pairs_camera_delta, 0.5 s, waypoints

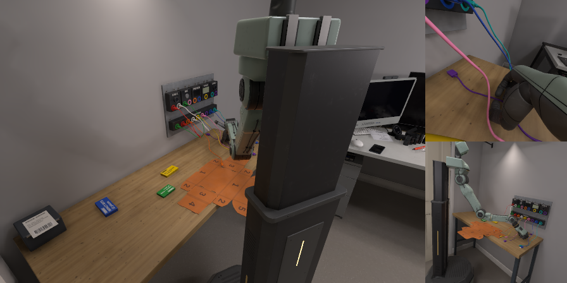R 83 0 1539, -35 72 60, 53 -38 76, 4, tips 23 40 128, 24 72 130, 8 53 90, -13 48 79. Base. Camera 689, 0 -89 -45

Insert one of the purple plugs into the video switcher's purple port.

position x=+0 y=+1 z=+1 grip=-4 thumb thumb_x=+0 thumb_y=+5 thumb_z=+1 index index_x=+1 index_y=-9 index_z=+1 middle middle_x=+0 middle_y=+0 middle_z=+0 ring ring_x=+0 ring_y=+0 ring_z=+0 | base forward=+0 left=+0 turn_left=+0.0
